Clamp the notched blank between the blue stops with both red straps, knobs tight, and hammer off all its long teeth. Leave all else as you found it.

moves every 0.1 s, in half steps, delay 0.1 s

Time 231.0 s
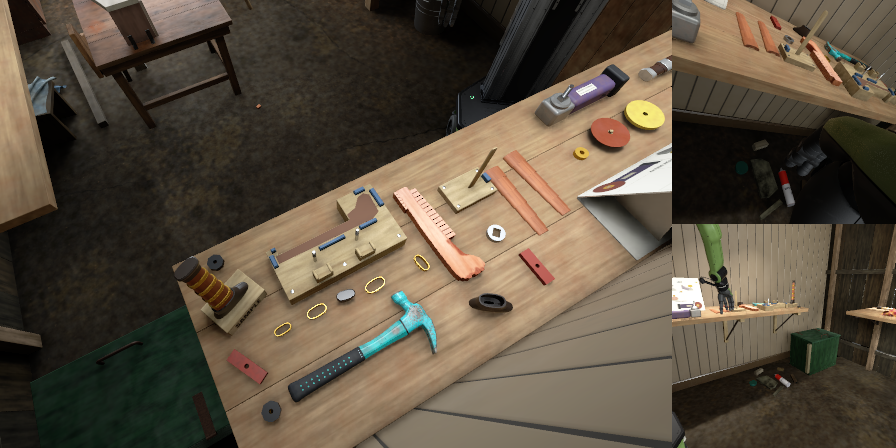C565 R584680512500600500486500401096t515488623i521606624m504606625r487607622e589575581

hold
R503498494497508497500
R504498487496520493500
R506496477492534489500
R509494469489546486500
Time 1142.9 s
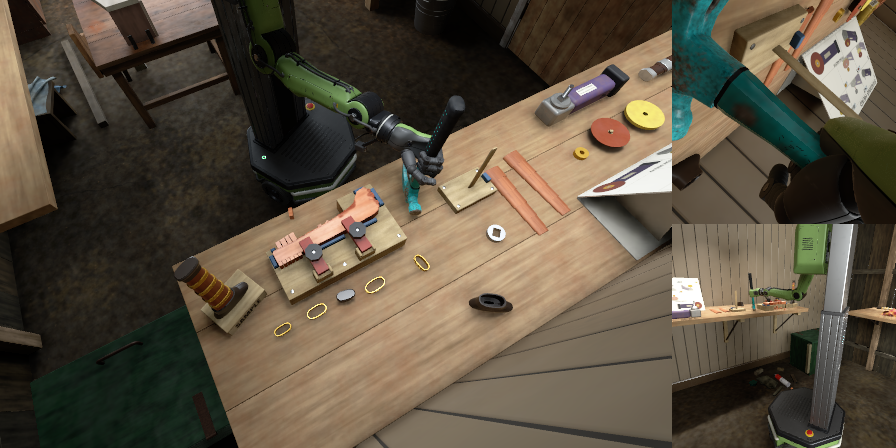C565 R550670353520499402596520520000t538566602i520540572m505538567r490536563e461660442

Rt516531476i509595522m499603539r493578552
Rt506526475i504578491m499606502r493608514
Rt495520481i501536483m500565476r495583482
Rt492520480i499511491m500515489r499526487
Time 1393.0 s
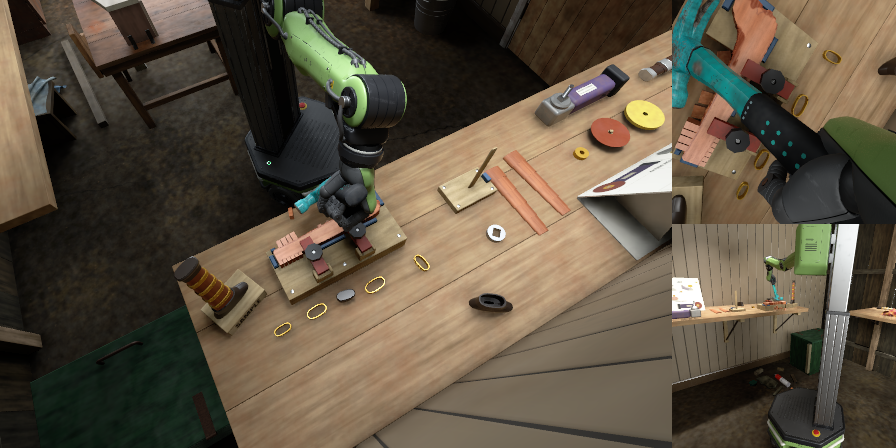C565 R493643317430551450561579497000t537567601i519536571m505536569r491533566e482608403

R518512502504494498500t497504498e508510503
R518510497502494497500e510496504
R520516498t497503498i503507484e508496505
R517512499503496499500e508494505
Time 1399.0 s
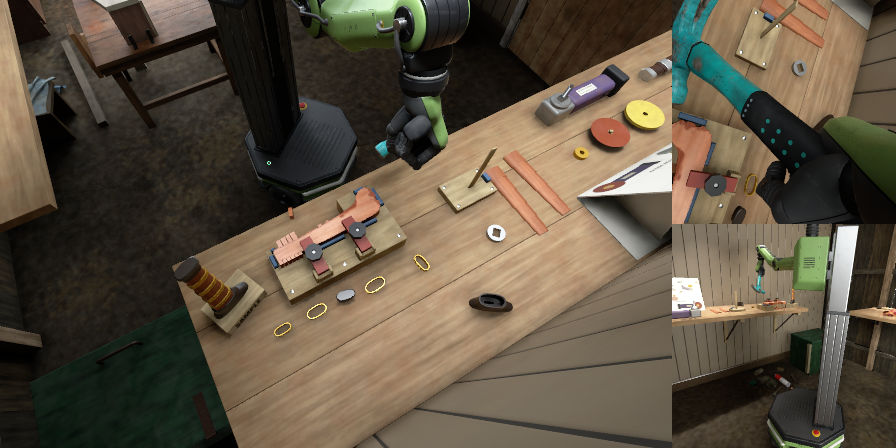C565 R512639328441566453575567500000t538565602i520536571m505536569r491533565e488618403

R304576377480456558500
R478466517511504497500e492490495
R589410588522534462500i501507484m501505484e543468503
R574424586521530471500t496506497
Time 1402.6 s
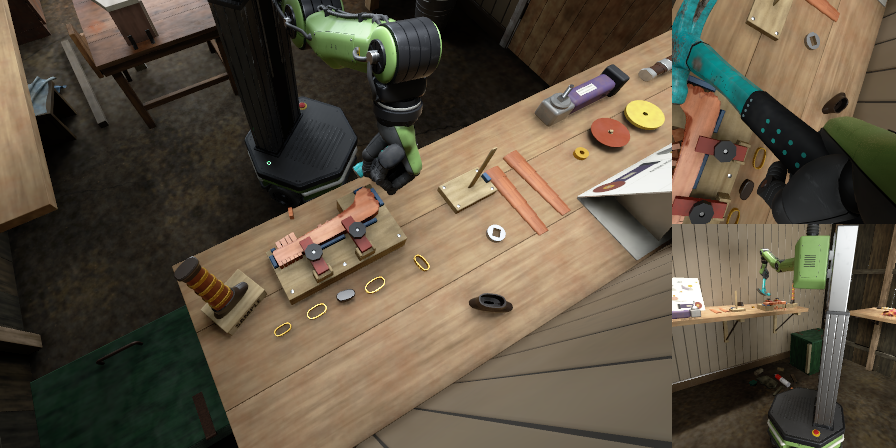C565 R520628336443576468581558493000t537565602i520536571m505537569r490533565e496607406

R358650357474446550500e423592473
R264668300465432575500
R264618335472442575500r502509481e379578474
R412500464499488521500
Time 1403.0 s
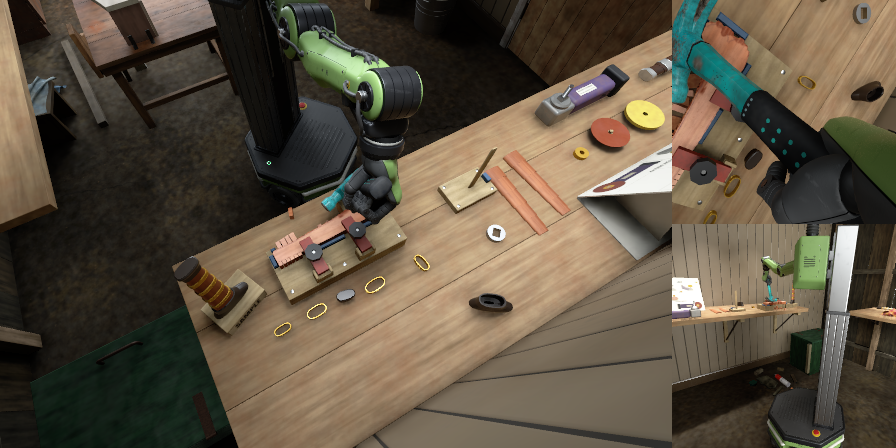C565 R491652309437545437557582502000t538565602i520536571m506537570r491533567e478623401

R557426571521526473500r501509479e532468501
R595412597522534464500r501509481e546462505
R526452556515520488500
R477480518508506503500t496508496e487492494
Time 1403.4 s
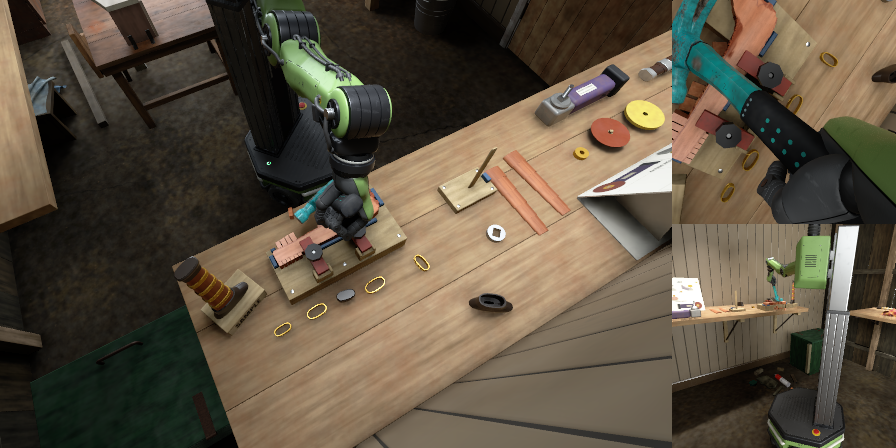C565 R495644316436556447566575501000t537566601i520536571m506536569r492533565e482617401

Re490506496
Rr500509480
Re498502499
Re500510500
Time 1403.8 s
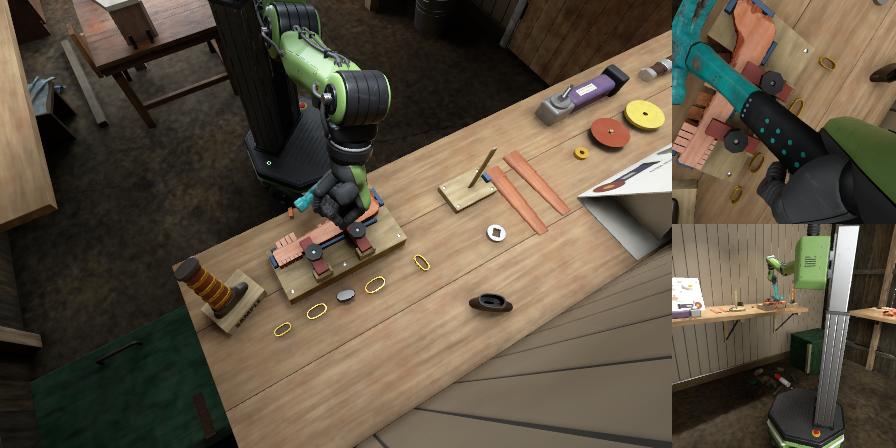C565 R491643315435556449565576501000t537565602i520536571m506536569r492533566e481615401

Rr499509480e498522499
Re497520498
R506492513508502495500t497508494e503516499
R566468546514516478500e532498509
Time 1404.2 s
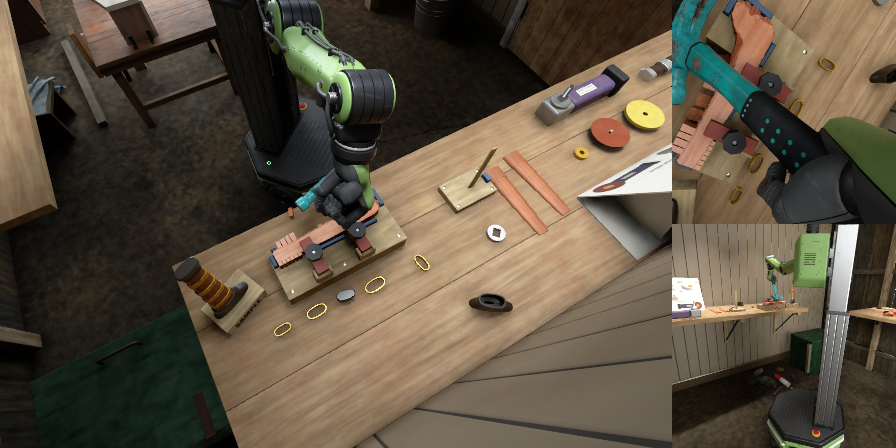C565 R492642317435556448565576500000t537565602i520536571m505536569r491533565e481616401

R631432592522530462500
R665392624528536456500t496508496
R637398616524528465500
R517516506501490503500t497508496r498508480
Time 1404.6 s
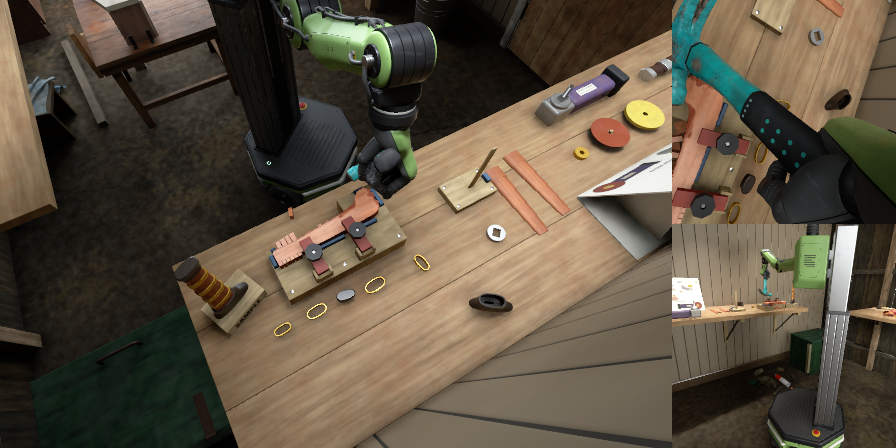C565 R518629335443576467581558494000t537566601i520536571m505536569r491533565e496606406

R385644374475448543500
R275684305466430573500t496508495e382616466
R249628321467436579500t497508495e372588471
R383518446493480531500e443518486
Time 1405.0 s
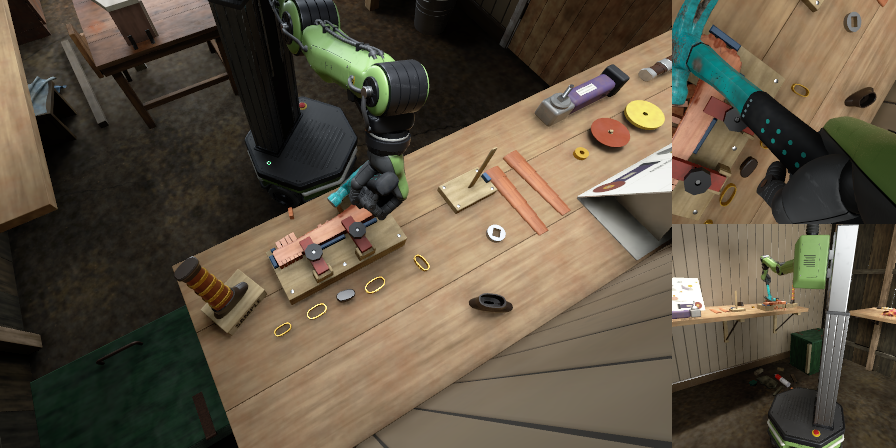C565 R493652310439548437559581504000t537565602i520536571m506536569r491533566e478624401

R546426562520522475500r498509478
R599418597528536463500i501507483r499509481e551452506
R545446568518524483500
R486480529509510501500r500509481e489504495
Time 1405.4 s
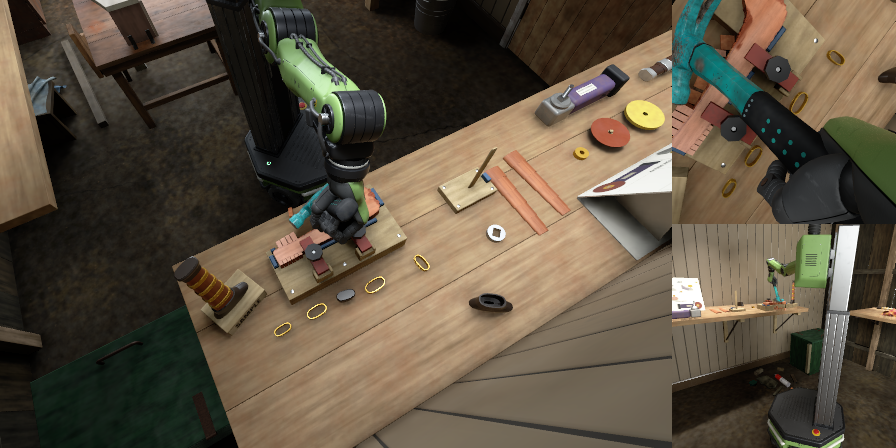C565 R495645315438556446565576503000t538566601i519536571m505536569r490533565e482617401

R473490509e489502495
Rt497506496
Ri502507483m501505483e497506498
Rt497506497e498508499
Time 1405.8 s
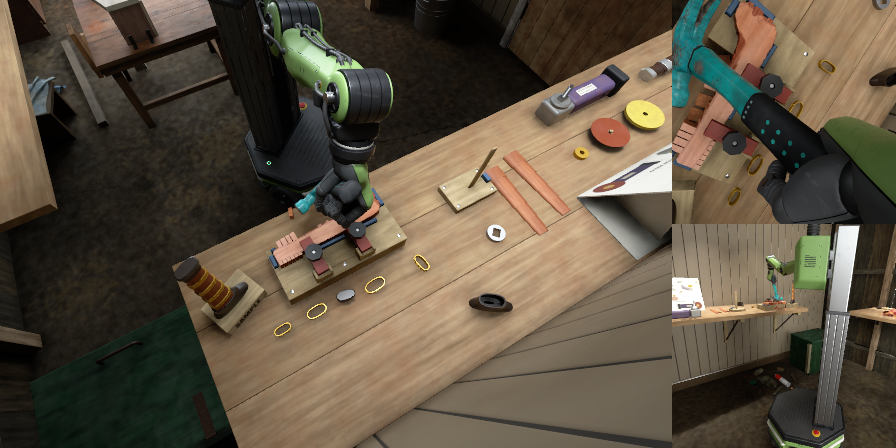C565 R491643315436556448565576502000t538566601i519536571m505536569r490533565e481614401

R504494517r501509481e498522499
Re498520499
R503492514507502497500t496505497e500516500
R561472545514514481500
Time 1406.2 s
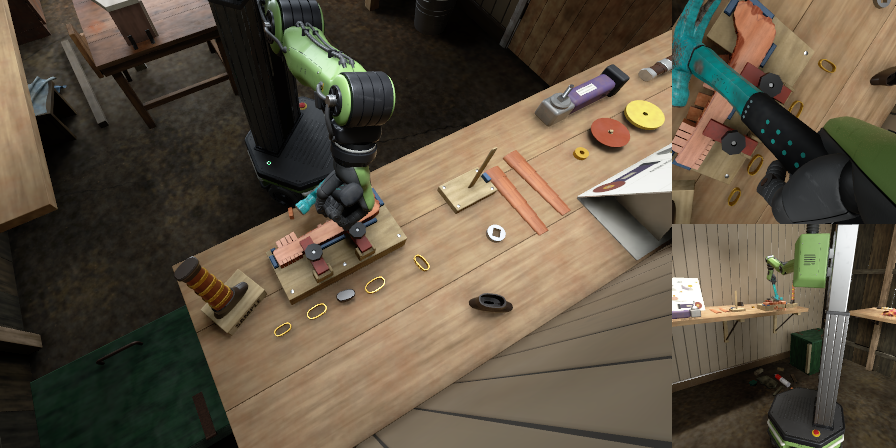C565 R492643317436556448565576502000t538566602i520536571m505536569r490533565e481615401

R630438591525530464500e565468520
R668396631529540457500r502509481
R647394634529534464500e576442533
R532490525504498498500e515506507
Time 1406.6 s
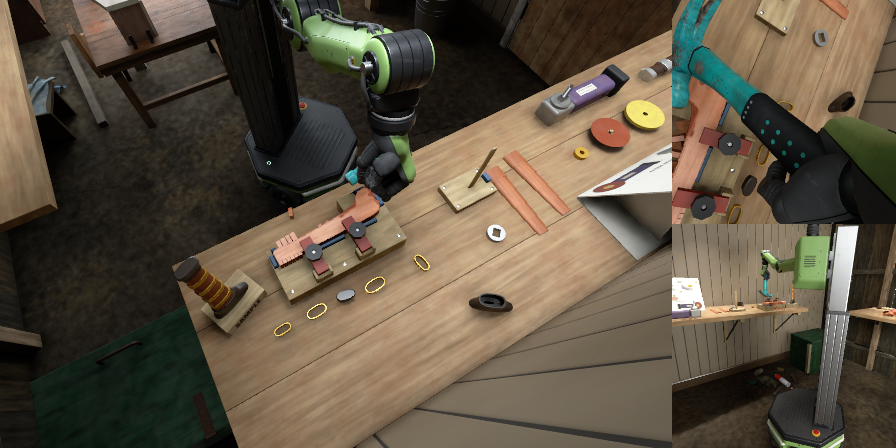C565 R518631335443576468581559496000t537566601i520536571m505536569r490533565e496606406

R391624387477456537500
R279674300464432569500e384608463
R240640308467432579500t496504498
R368534432492474535500e434534485
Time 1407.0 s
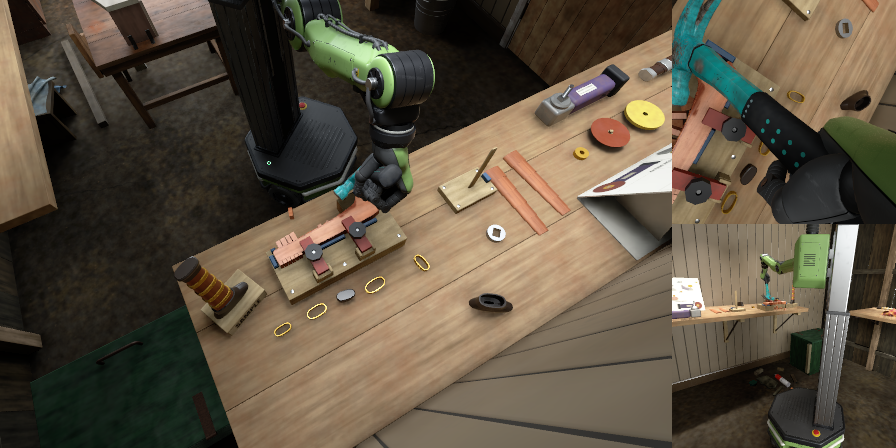C565 R494651312438550439560580504000t538566601i520536571m505536569r490533565e479622401

R538430559518520478500t496506497m500505482
R598414599526536462500e548464506
R548432567514526481500
R486476529e487500494
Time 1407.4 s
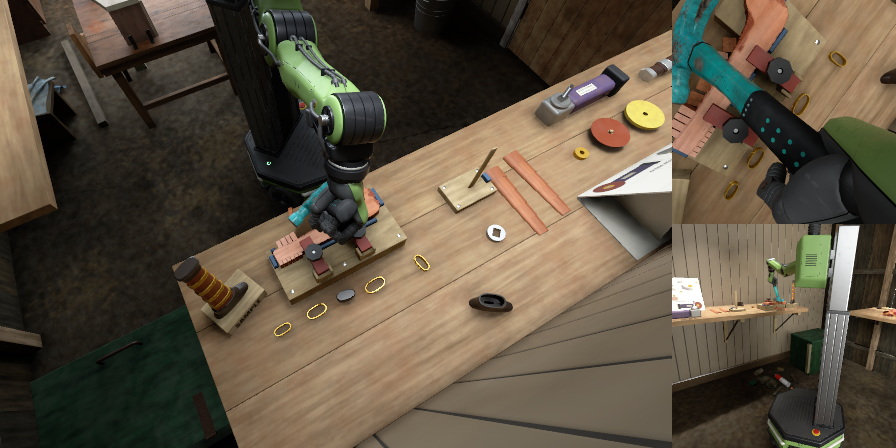C565 R495644315438557447566575503000t537565602i520536571m505537569r491533565e482616401

R471488508e487500494
Rt497506496
Re496510500
Re498508499
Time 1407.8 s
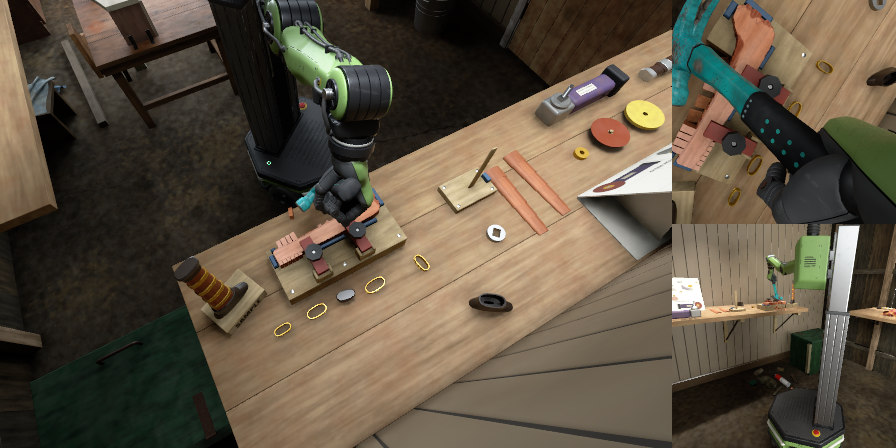C565 R491643316436557448566575502000t537565602i520536571m505537569r491533565e481614401

R504494519t497506497e498522499
Rr500509480e498520499
R501492517506502499500e500518500
R552476542512514484500r499509480
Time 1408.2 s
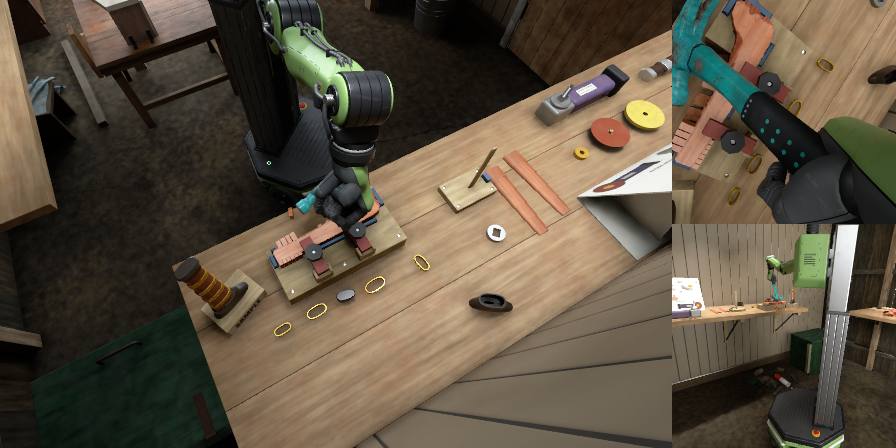C565 R492642317436557448566575501000t537565602i520536571m505536569r491533565e481615401

R619444582521528466500e560472517
R661402620527536458500t497507496
R652392635528534463500e577446532
R543480536506500494500
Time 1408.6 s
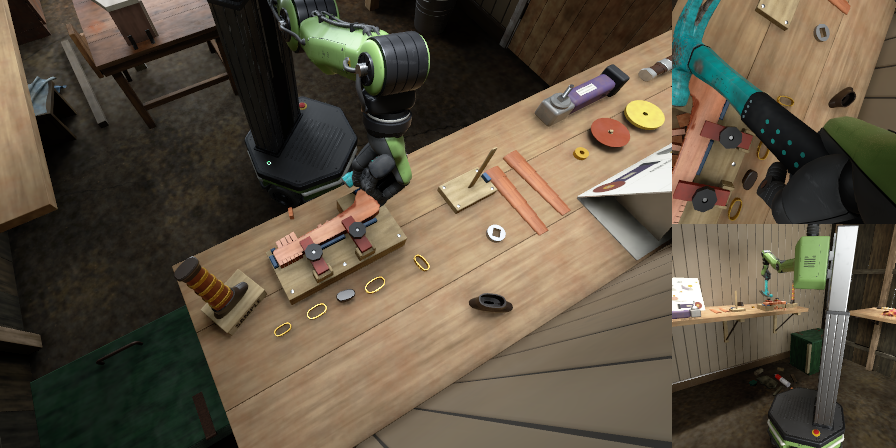C565 R516631333443575467580559495000t537565602i520536571m505537569r491533565e495607406

R406616401480458535500e448574482
R289676309466434566500
R242652305466432580500
R342548410486468545500r498509480e421534483
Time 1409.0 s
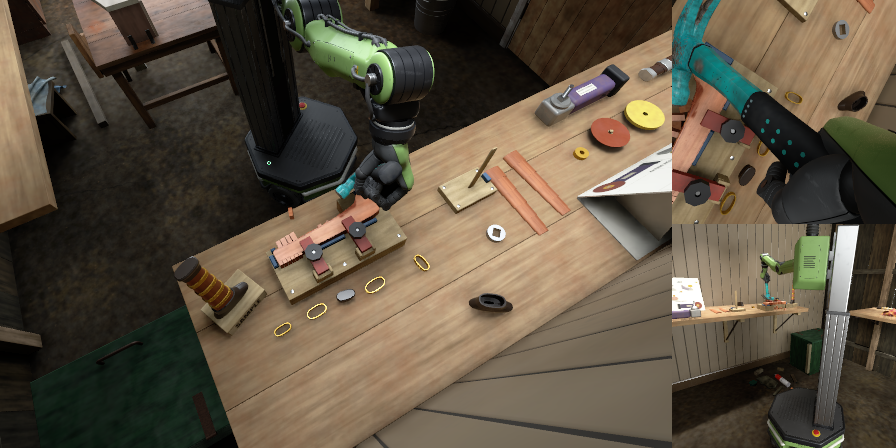C565 R502647318439557445567574502000t537565602i520536571m505537569r491533565e486619403

R516444546515514488500t495508496r498509478
R602410601524536461500t497508496m501505483r499509481e549462505
R562420579516526477500i501507483
R495472539t497507496e493498496
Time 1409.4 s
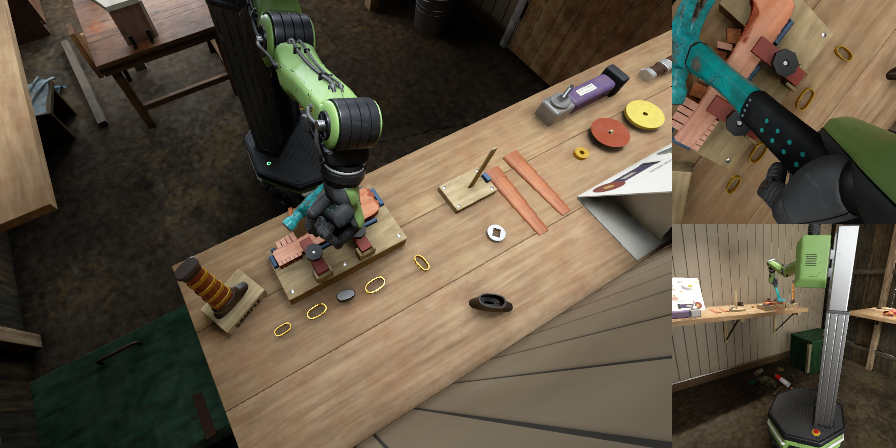C565 R494644314437557446566575503000t537565602i520536571m505537569r490533565e482616401

R474488512504504500500
Re492512497
Re496508500
Rt497508495e498522499
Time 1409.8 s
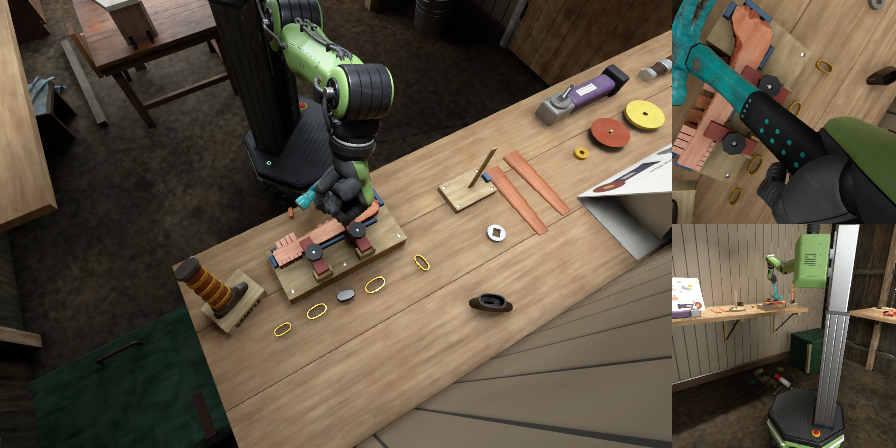C565 R491642316436557448566575501000t537565602i519536571m505537569r490533565e481614401

Re498520499
Ri502506483e498520499
R534474536509508489500r500508481e517508503
R596448569516524470500m501505483e548490514
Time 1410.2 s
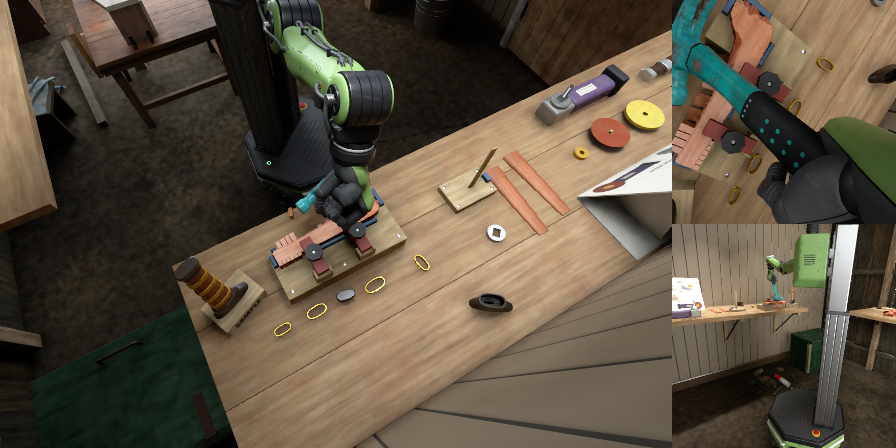C565 R492642317436557449566575501000t537565602i520536571m505537569r490533565e482615401

R643416604523534460500
R650390622524536461500e576446529
R565464555508508486500
R439596429486466529500
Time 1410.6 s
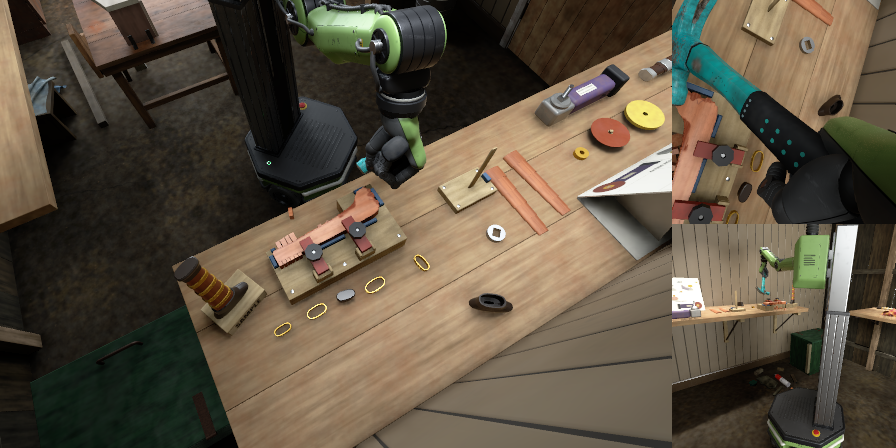C565 R520627337444576467582557492000t537565602i520536571m506537569r491533566e495609406

R324672333472438563500e407598472
R257656312466434580500m500504482
R304580379478454562500e398562481
R472476506507498504500t495508495
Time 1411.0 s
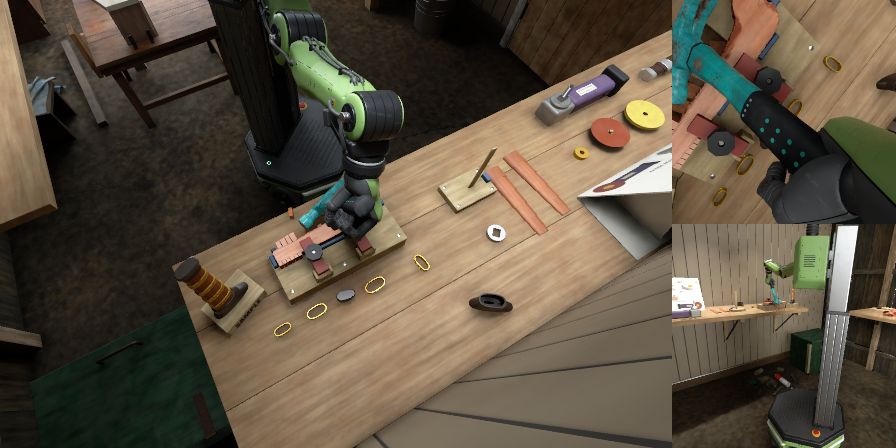C565 R485655306437540434552586503000t538565602i521536571m506537570r491533567e475623401

R608426591525534459500e555466506
R603410592525534464500t497508495e547464504
R524448553516516489500
R477472518e490492496
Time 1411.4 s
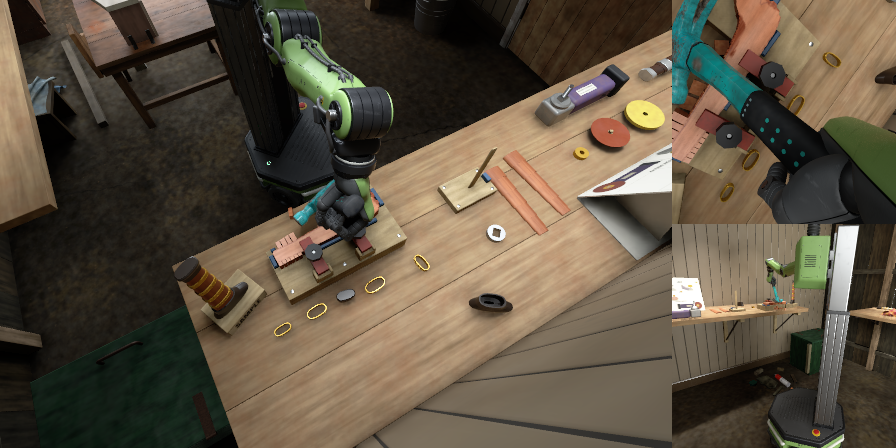C565 R495644316437555446564576502000t537565602i520536571m505536569r490533565e482617401

R476494501507502500500m501505483e492506497
Re496522500
Re498518499
R504492512e498514499
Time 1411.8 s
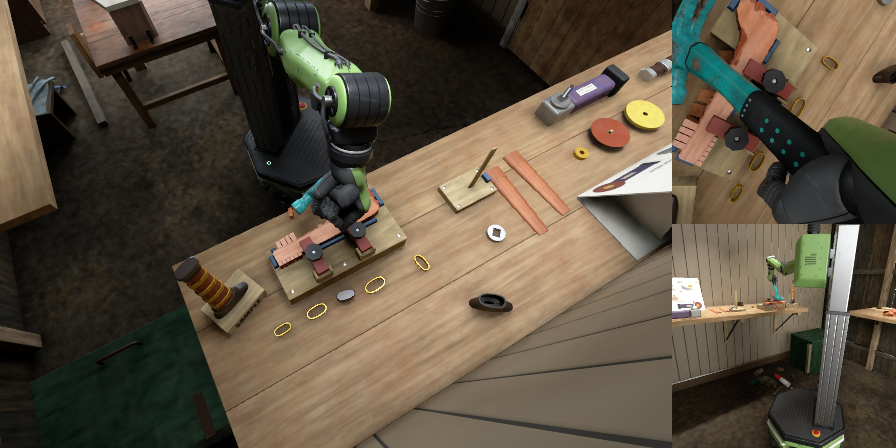C565 R491643315435555447564577502000t537565602i520536571m505536569r491533565e481616401

Re498512499
R512486519509504494500e507508500
R570460551515518476500e535492508
R628426590520532461500m502505483
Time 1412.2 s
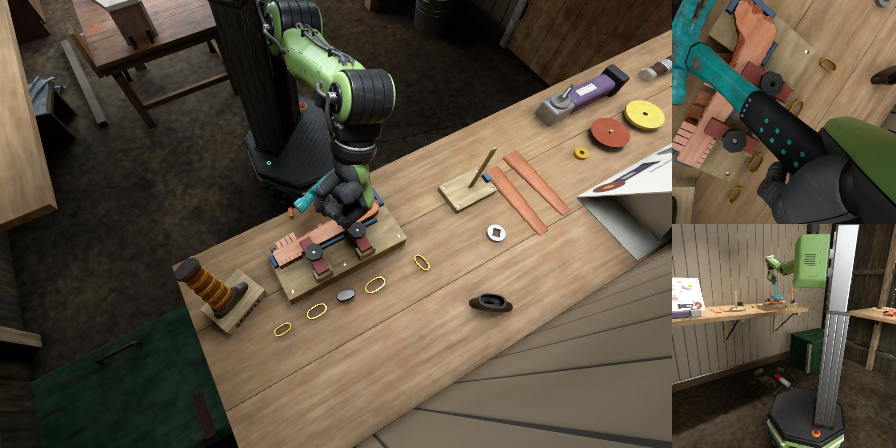C565 R494642318436558449567575501000t537565602i520536571m505536569r490533565e484616402

R650394615524538458500
R605424589517524473500
R487548475495482511500e492538497
R370658362475444551500
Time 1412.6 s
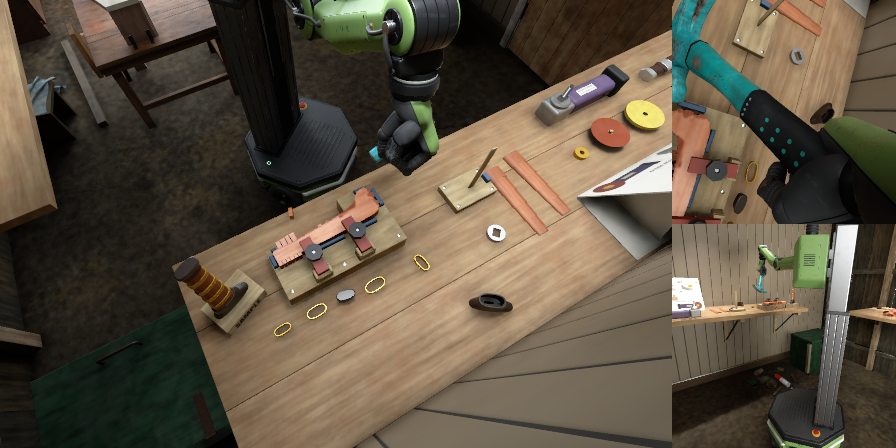C565 R520627336443574464581558493000t537565602i520536571m506536569r491533566e493611405

R275672314468432577500t497508495e382604470
R255610337470440578500
R401516462496484528500e453522489
R568432564518524471500t495509495
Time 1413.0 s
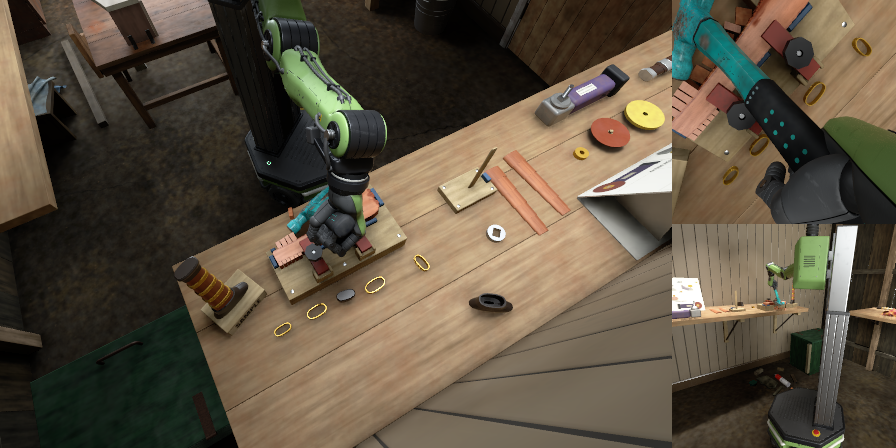C565 R478655302438535429546589504000t538565602i520536571m506536569r490533565e474623400

R621424601531536458500t497509495e561464508
R549430561519522481500m501505484
R483472527512508500500r500509481e492500495
hold
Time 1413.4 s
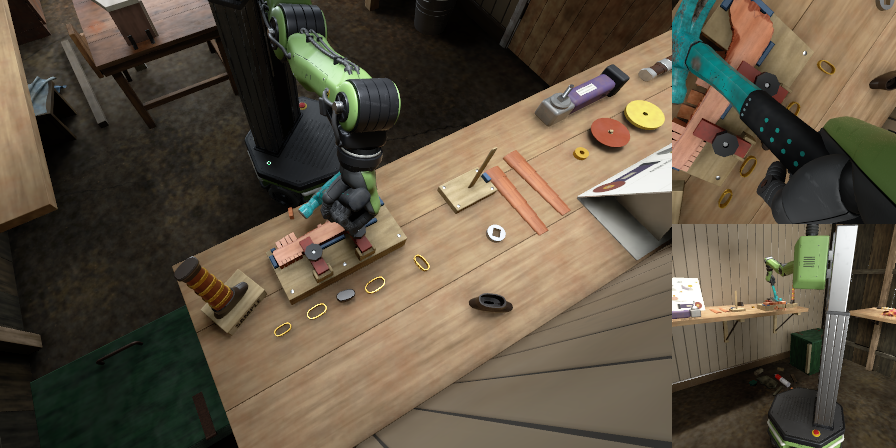C565 R495643317437555446564577503000t538565602i520536571m506536569r490533565e482616401

Rm500505484e496514500
Re498508499
Re498520499
Re498518499
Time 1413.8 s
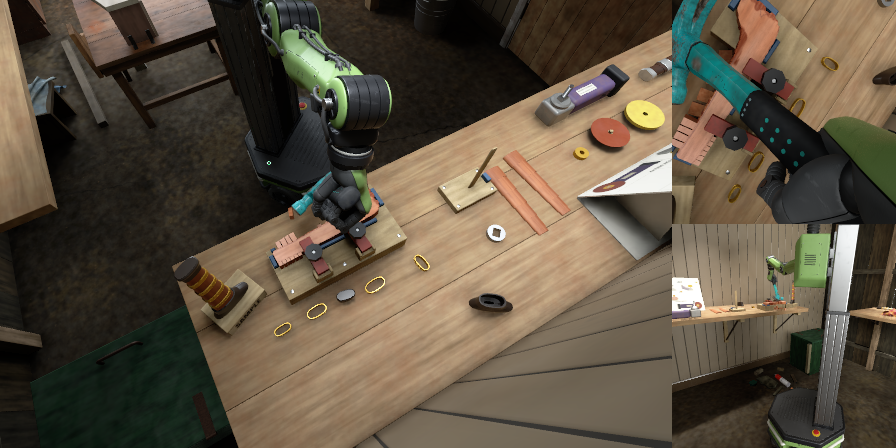C565 R492643316436555446564577503000t538565602i520536571m505536569r490533565e481615401

R500492512507502497500e500514500
R550470541512514481500
R611436579518528467500e556476516
R648402611521538459500r501509481
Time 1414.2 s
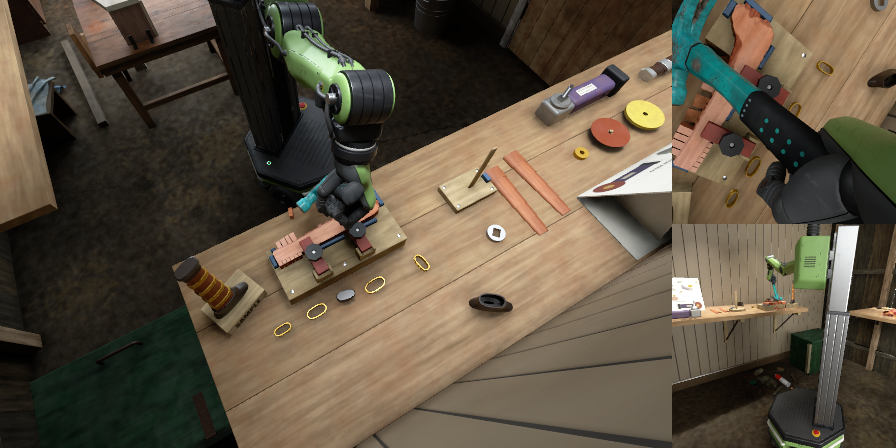C565 R495642318437559449568574502000t538565602i520536571m505536569r490533565e483616401

R629404611521534463500e565460524
R523500512501496498500
R398634391481454542500
R293676318469434572500t495509495e390600471
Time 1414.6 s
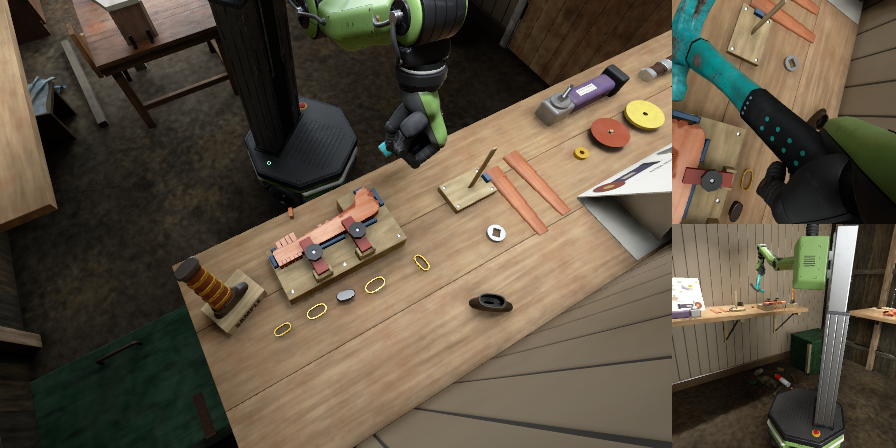C565 R516633331442569457577563496000t538565602i520536571m505536569r491533565e490614404

R243638319468436584500i501507484e368590474
R346540418487468546500e421532486
R523450535513512487500e514472500
R629420604528536456500t497509494e567454509
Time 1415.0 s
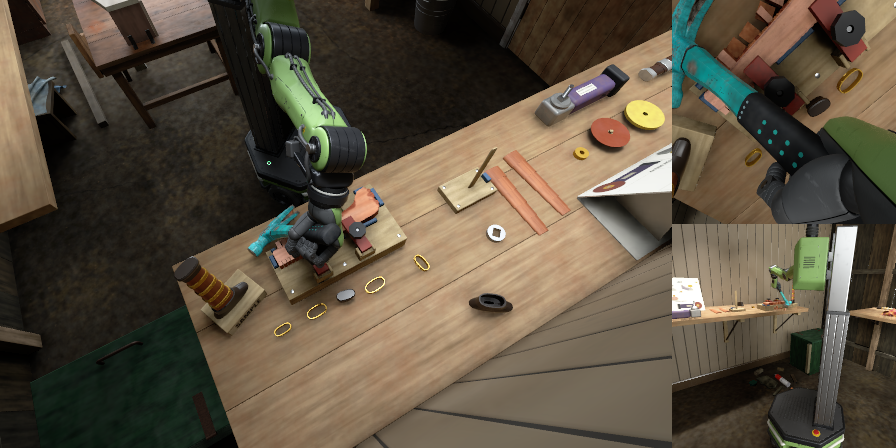C565 R477655302438534429546589503000t536565602i519536571m505537569r491533565e473625400

R583424582523528474500
R510456541515512495500e504480498
R474480512510504499500t497508495i502506483r499508480e490498496
Rt497507495
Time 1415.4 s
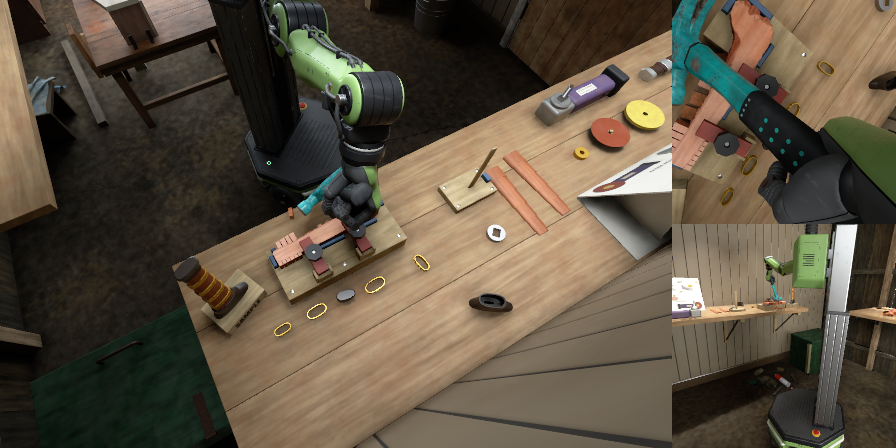C565 R494643317437555445564577503000t537566601i519536571m505537569r491534566e481617401

Rm501505483e498502499
Rt497507496e500510500
Re498522499
Re498520499
